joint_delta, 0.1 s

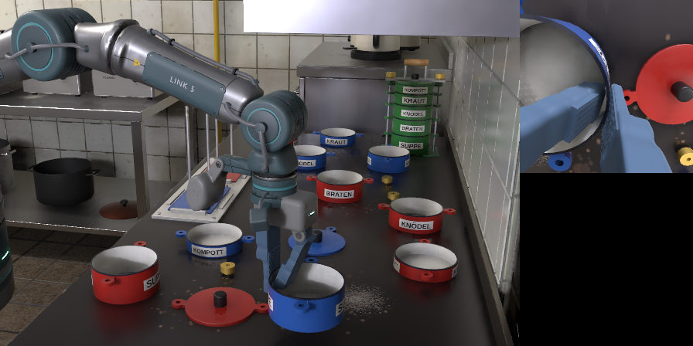R joints 17 67 42 0 70 -79, 759 -221 65, 1 0 -100, -89 46 -1, 4. Torso joints 19. Base. Camera 843 -1022 505, -13 94 -32, 99 13 0

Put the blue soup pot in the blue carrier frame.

R483420647507421514496 B500500500
